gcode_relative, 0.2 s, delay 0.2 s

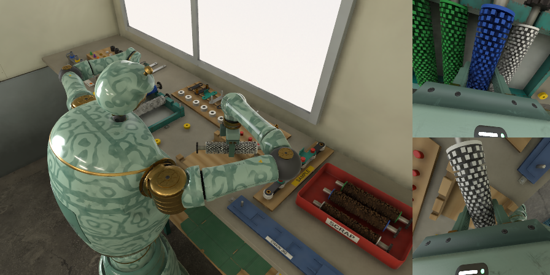R 446 -127 126, -1 0 -100, -69 -73 0, 47. L 435 521 81, 0 -1 -100, 0 -100 1, 47. Base. Camera -162 -661 888, 50 56 -66, 73 -68 -2

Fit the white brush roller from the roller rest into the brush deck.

T1 G91 G1 X2.6 Y-0.4 Z1.0 A0.0 B0.0 C-14.8 S30.2
T2 G91 G1 X0.0 Y0.0 Z0.0 A0.0 B0.0 C0.0 S30.3
